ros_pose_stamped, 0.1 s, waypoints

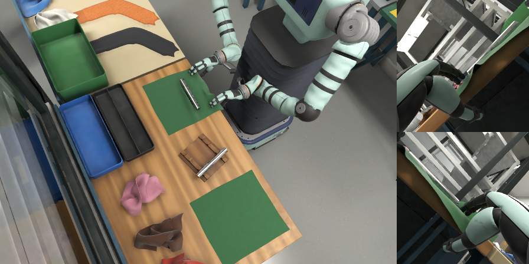R 430 -91 784, 76 0 -65, 65 0 76, 63, tips 12 1 105, 18 76 107, 3 79 105. L 431 88 786, 76 0 -65, -65 0 -76, 63, tips 13 -2 105, 18 -79 106, 3 -77 105. Base. Camera 900 562 1938, -27 -31 -91, -87 49 8
right_pose: {position: {x: 0.4295, y: -0.0906, z: 0.7836}, orientation: {x: 0.645, y: 0.641, z: 0.294, w: 0.295}}
right_gripper: {position: 0.0633}
right_thumb: {thumb_x: 0.0124, thumb_y: 0.0013, thumb_z: 0.1052}
right_index: {index_x: 0.0177, index_y: 0.0758, index_z: 0.1066}
right_middle: {middle_x: 0.0034, middle_y: 0.0786, middle_z: 0.1054}
left_pose: {position: {x: 0.4313, y: 0.0885, z: 0.7857}, orientation: {x: -0.640, y: 0.642, z: -0.298, w: 0.298}}
left_gripper: {position: 0.0632}
left_thumb: {thumb_x: 0.0129, thumb_y: -0.0019, thumb_z: 0.1047}
left_index: {index_x: 0.0176, index_y: -0.0787, index_z: 0.1057}
left_middle: {middle_x: 0.0031, middle_y: -0.0768, middle_z: 0.1052}
base: {forward: 0.0000, left: 0.0000, turn_left: 0.000}

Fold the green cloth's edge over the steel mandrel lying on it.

right_pose: {position: {x: 0.4349, y: -0.0904, z: 0.7841}, orientation: {x: 0.645, y: 0.639, z: 0.295, w: 0.297}}
right_gripper: {position: 0.0576}
right_thumb: {thumb_x: 0.0125, thumb_y: 0.0036, thumb_z: 0.1050}
right_index: {index_x: 0.0177, index_y: 0.0731, index_z: 0.1059}
right_middle: {middle_x: 0.0034, middle_y: 0.0723, middle_z: 0.1054}
left_pose: {position: {x: 0.4367, y: 0.0886, z: 0.7872}, orientation: {x: -0.642, y: 0.642, z: -0.294, w: 0.297}}
left_gripper: {position: 0.0541}
left_thumb: {thumb_x: 0.0130, thumb_y: -0.0070, thumb_z: 0.1047}
left_index: {index_x: 0.0175, index_y: -0.0728, index_z: 0.1056}
left_middle: {middle_x: 0.0031, middle_y: -0.0718, middle_z: 0.1052}
base: {forward: 0.0000, left: 0.0001, turn_left: -0.001}
